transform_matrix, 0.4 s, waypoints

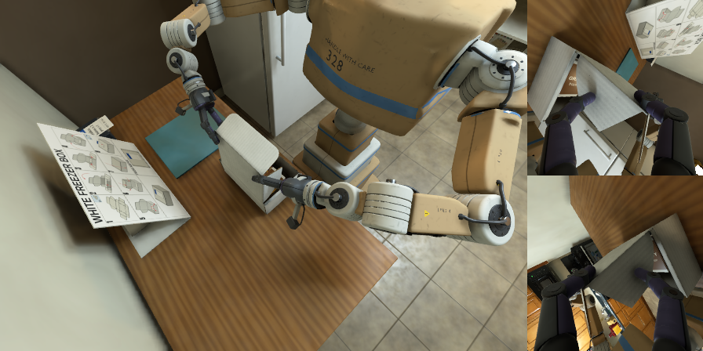R 487 -149 1004, 19 81 -56, -53 -39 -75, 58, tips 0 -37 146, 0 37 147. L 484 56 1004, 21 -80 -56, 54 -38 75, 58, tips 0 37 146, 0 -37 146. Base. Camera 634 281 1574, -25 -39 -89, -75 66 -8
right matrix: 0.824 -0.534 0.192 0.487 -0.443 -0.394 0.805 -0.149 -0.354 -0.748 -0.561 1.004; gripper: 0.058; thumb: 0.000 -0.037 0.146; index: 0.000 0.037 0.147
left matrix: 0.815 0.541 0.208 0.484 0.458 -0.383 -0.802 0.056 -0.355 0.749 -0.560 1.004; gripper: 0.058; thumb: 0.000 0.037 0.146; index: 0.000 -0.037 0.146
base: 0.000 0.000 0.000

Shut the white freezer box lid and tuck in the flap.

right matrix: 0.893 -0.392 0.222 0.471 -0.384 -0.406 0.829 -0.142 -0.235 -0.826 -0.513 0.999; gripper: 0.056
left matrix: 0.885 0.402 0.235 0.468 0.399 -0.394 -0.828 0.049 -0.240 0.827 -0.509 0.999; gripper: 0.056; index: 0.000 -0.036 0.147
